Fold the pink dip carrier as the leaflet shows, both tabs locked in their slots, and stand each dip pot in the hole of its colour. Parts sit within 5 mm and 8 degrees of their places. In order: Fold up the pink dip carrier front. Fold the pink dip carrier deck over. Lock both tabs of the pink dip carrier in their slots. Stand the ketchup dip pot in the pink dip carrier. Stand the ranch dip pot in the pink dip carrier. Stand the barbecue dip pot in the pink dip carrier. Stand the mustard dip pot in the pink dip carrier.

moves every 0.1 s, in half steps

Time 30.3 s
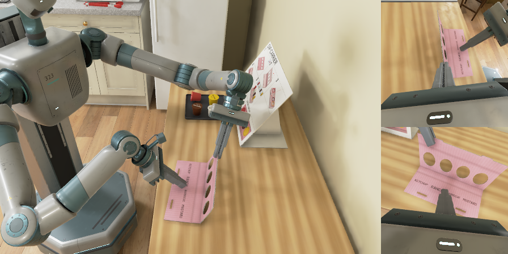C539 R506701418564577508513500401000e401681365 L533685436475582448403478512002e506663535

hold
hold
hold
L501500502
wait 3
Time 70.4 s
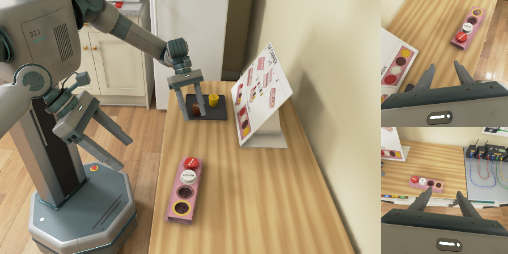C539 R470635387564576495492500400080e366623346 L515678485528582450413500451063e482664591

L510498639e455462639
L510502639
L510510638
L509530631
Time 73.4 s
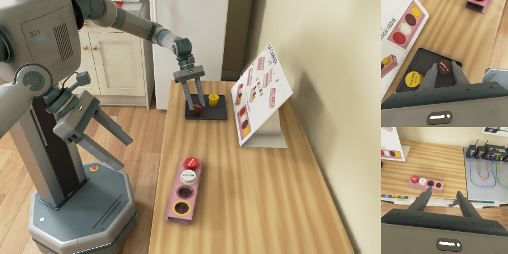C539 R470635387564576495492500400080e366623346 L518696523528583451413500451046e460654629

L497498499
L497498499500500500497
hold
hold
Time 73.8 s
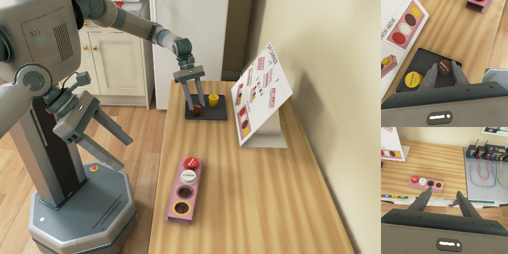C539 R470635387564576495492500400080e366623346 L518696523527583452413500451046e460655629

L498454494
L498414484
L497388463
L490394440
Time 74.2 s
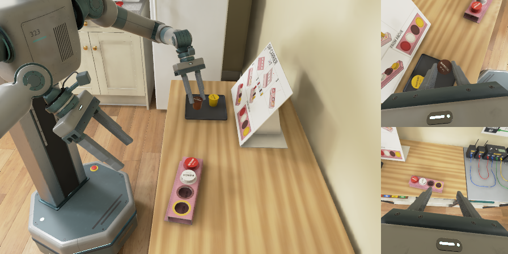C539 R470635387564576495491500400080e366623346 L518683519528583452413500451046e465652627

L487422411
L486450390
L484474373
L484486367
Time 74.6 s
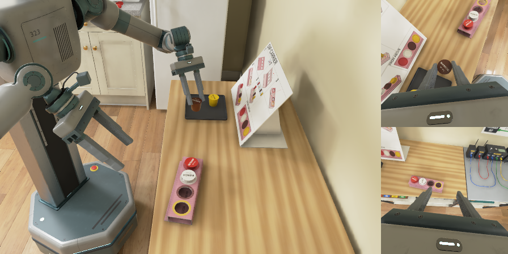C539 R470635387564576495491500400080e366623346 L516675501527583452413500451046e477657609

L485492365
L485496366
L484496367
L484498367
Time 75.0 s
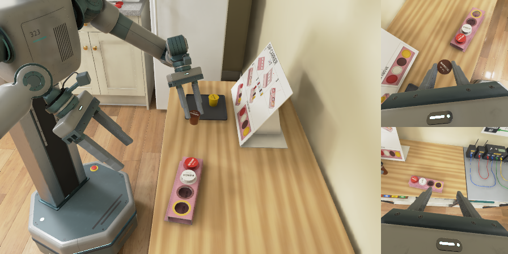C539 R470635387564576495491500400080e366623346 L514675478527583452413500451046e484663585

L484498367
L485498366
L484496367
L484496367e502500366
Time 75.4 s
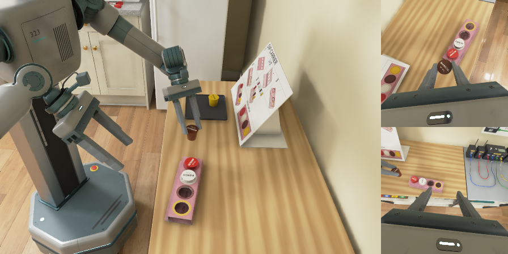C539 R470635387564576495491500400080e366623346 L512675456527583452413500451046e488665562

L484496369e497496368
L484496369e494490372
L484498369e491486375
L486500368e486482379
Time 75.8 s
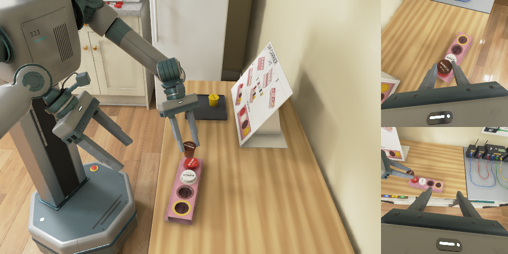C539 R470635387564576495491500400080e366623346 L510675436527583452413500451046e488663541

L484508369
L486520373
L487542387
L490562405
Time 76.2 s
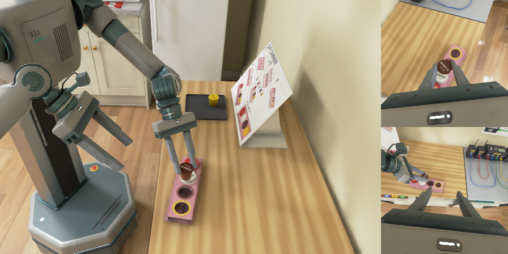C539 R470635387564576495491500400080e366623346 L508678414527583452413500451046e484660522

L492554441
hold
L500510494
L501502502
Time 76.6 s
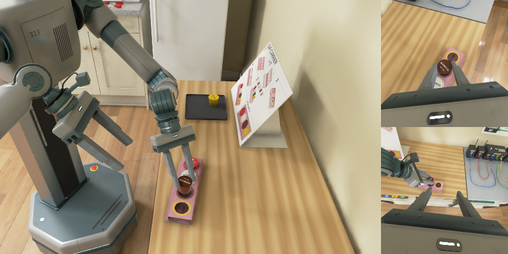C539 R470635387564576495492500400080e366623346 L507685406527583452413500451046e481661517

hold
hold
hold
hold
L500498506
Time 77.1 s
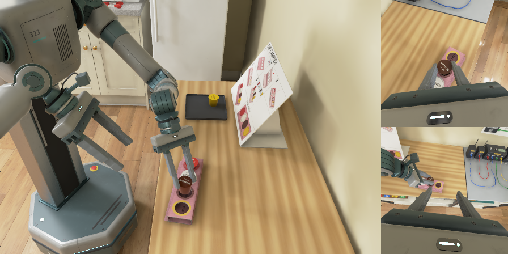C539 R470635387564576495492500400080e366623346 L507686406527583451413500451046e481662518

hold
hold
hold
hold
L501520502
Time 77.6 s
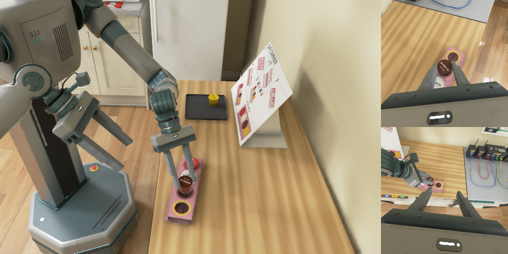C539 R470635387564576495492500400080e366623346 L507686407527583451413500451046e481662518

L501540504
L501552504
L501548504
L499534503
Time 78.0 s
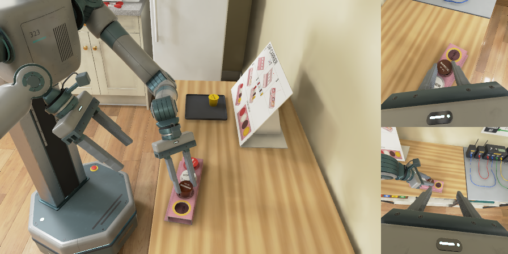C539 R470635387564576495492500400080e366623346 L508693407527583451413500451046e479664519

L499524503
L499512503
hold
L499502503
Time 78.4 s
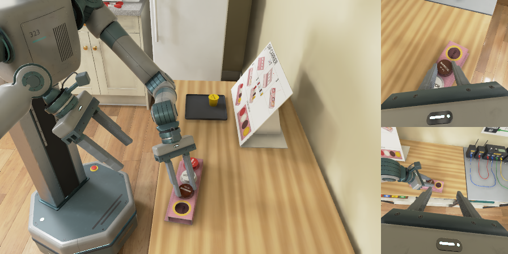C539 R470635387564576495492500400080e366623346 L508696407527583451413500451046e479666520

hold
hold
L499502503502500499514
hold
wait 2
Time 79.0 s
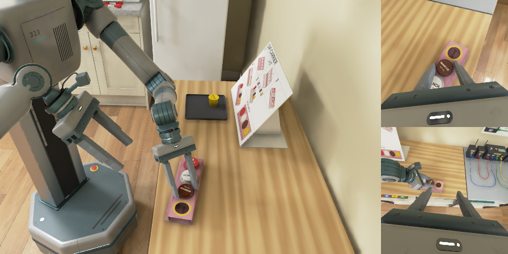C539 R470635387564576495492500400080e366623346 L508697407527583452413500451060e478666520

L500474506
L502432516e516480496
L507398536e529472508
L512394564e536474531
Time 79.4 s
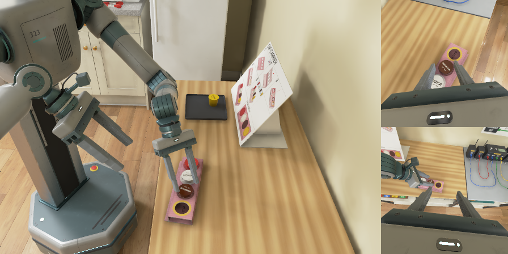C539 R470635387564576495492500400080e366623346 L508688409528583452413500451060e481663520

L519416594
L526446619
L529474632
L531488638
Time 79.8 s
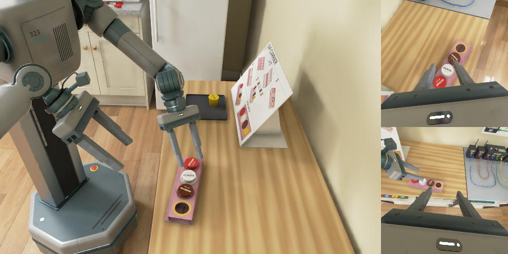C539 R470635387564576495492500400080e366623346 L511678423528583452413501451060e487662533

L530496641
L531498642e508512628
L531500642500500500503
L530498641
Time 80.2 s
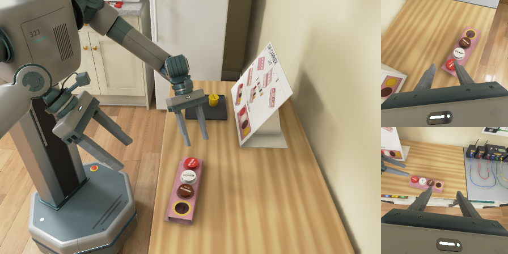C539 R470635387564576495492500400080e366623346 L517677449528583451413500451060e488664554

L530498641
L530500641
L530498641
L530498641
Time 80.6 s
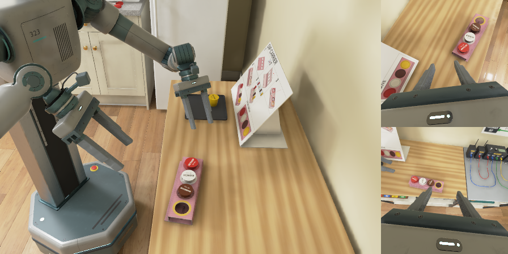C539 R470635387564576495492500400080e366623346 L522677472528583451413501451063e487663577

L529498639
L529498639498500501500e466474631
L529498639
L529498639
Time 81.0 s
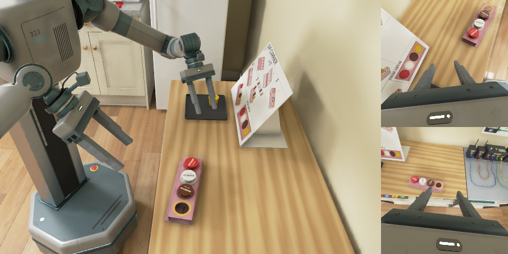C539 R470635387564576495492500400080e366623346 L527677495528583451413500451063e482658600

L529498639
L529498639
L529502639
L531506638
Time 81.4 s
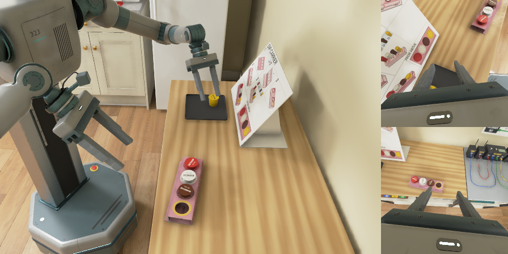C539 R470635387564576495492500400080e366623346 L532677518528582451413500451063e473649621

L529522632
L526542625e443452580
L520546597
L512534560
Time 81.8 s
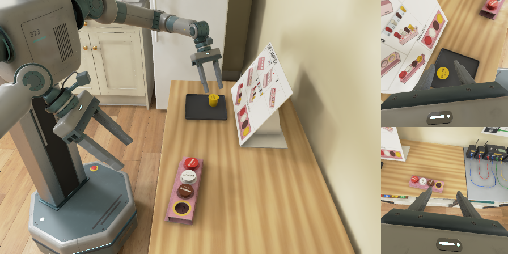C539 R470635387564576495492500400080e366623346 L537683539527582450413500451063e463640636

hold
hold
hold
hold
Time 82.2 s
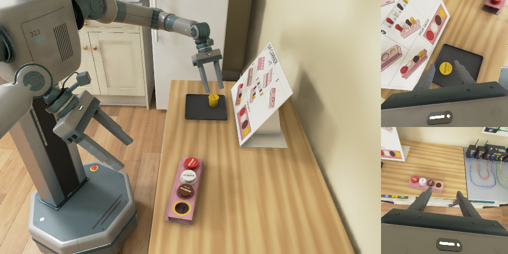C539 R470635387564576495492500400080e366623346 L538685542528583451413500451063e462639638

hold
hold
L496498500
L495498498
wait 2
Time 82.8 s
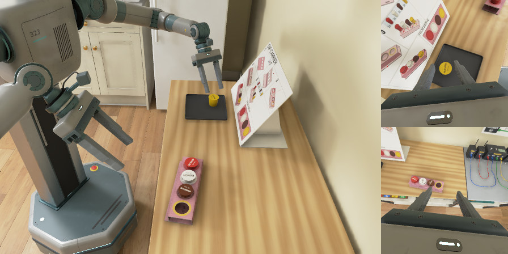C539 R470635387564576495492500400080e366623346 L537685542528583451413500451063e462639638

hold
L499522498
L502544495498502501497
L500556496
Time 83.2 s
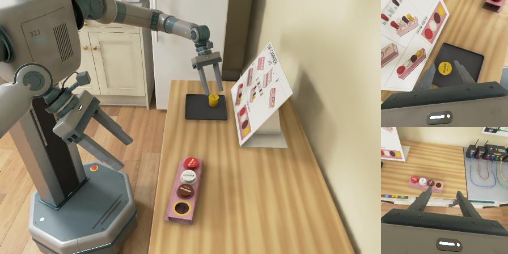C539 R470635387564576495492500400080e366623346 L538690541527582450413499451060e461641637

L501550497499502498497
L499532498499500498497
L498518501499500498497
L498506501500500500497
